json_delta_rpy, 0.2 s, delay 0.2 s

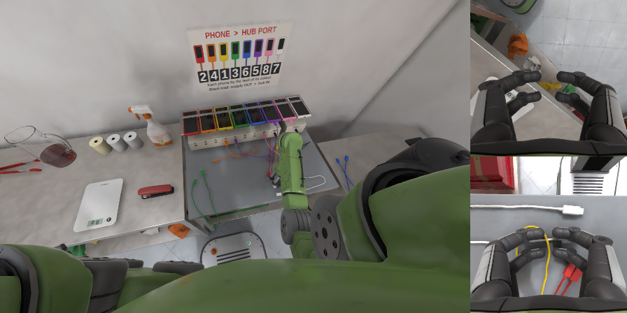R 341 -302 4, -31 -1 -95, -4 100 0, 10, tips 18 -13 130, 18 13 131, -18 13 131, -18 -13 131. L 175 555 104, 0 0 -100, -71 71 0, 21, tips 18 18 131, 18 -18 130, -18 -19 130, -18 19 131. Base. Camera 98 -13 735, 52 -11 -85, -20 -98 0

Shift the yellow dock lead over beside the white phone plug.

{"right": {"grip": 0.00, "thumb": {"thumb_x": 0.0, "thumb_y": 2.0, "thumb_z": 0.0}, "index": {"index_x": 0.0, "index_y": -3.2, "index_z": -0.1}, "middle": {"middle_x": 0.0, "middle_y": -2.3, "middle_z": 0.0}, "ring": {"ring_x": 0.0, "ring_y": 2.9, "ring_z": 0.0}}, "left": {"position": {"x": -0.1, "y": 0.3, "z": -0.2}, "grip": 0.16}}
